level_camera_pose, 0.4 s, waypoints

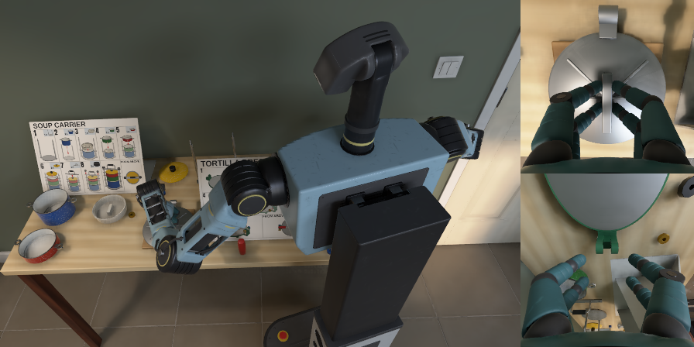R 246 959 934, -21 98 2, -7 0 -100, 56, tips 19 -36 130, 19 36 131, -19 36 131, -19 -36 131. L -374 1040 797, -1 98 21, 100 0 2, 9, tips 19 12 131, 19 -13 131, -19 -13 131, -19 12 131. Base. Camera 1080, -3 71 70, 100 4 0
R561740484479598502493500400056t500500500i500500500m500500500r500500500 L406760449499598521600500502009t500500500i500500500m500500500r500500500 B500500500

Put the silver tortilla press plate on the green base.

L406758449500598521600500502000t500471484i500541471m500538472r500462472
